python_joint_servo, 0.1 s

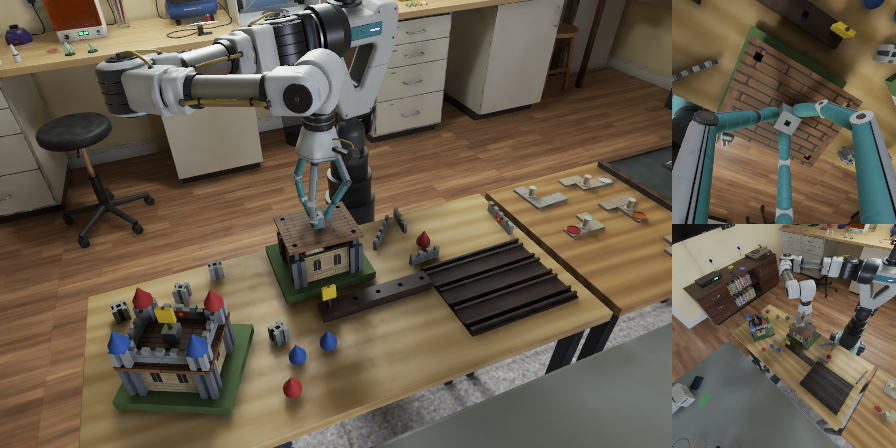R joints 107 76 -95 119 -86 97 -35, 392 -321 144, -1 -5 -100, -20 -98 6, 19, tips 0 -12 198, 16 8 199, -15 9 199. Torso joints 276. Base. Camera 1082 -665 720, -69 38 -61, 51 86 -4
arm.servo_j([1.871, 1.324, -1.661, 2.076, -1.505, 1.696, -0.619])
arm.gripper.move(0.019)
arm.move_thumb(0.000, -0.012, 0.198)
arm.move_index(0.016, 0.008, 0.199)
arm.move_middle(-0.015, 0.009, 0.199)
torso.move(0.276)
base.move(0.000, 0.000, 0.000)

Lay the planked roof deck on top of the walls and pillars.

arm.servo_j([1.867, 1.324, -1.663, 2.075, -1.508, 1.692, -0.620])
arm.gripper.move(0.004)
arm.move_thumb(0.001, -0.004, 0.196)
arm.move_index(-0.008, 0.000, 0.190)
arm.move_middle(0.007, 0.001, 0.190)
